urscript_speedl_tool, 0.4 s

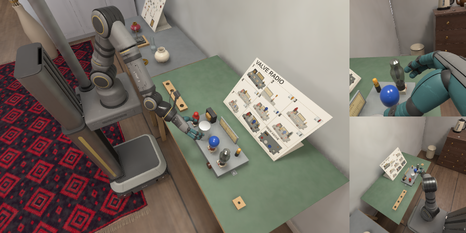R 64 632 402, 78 60 18, 23 -1 -97, 65, tips 13 0 105, 20 78 105, 6 78 105. Base. Camera 835, -4 81 59, 100 5 0

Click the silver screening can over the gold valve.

halt
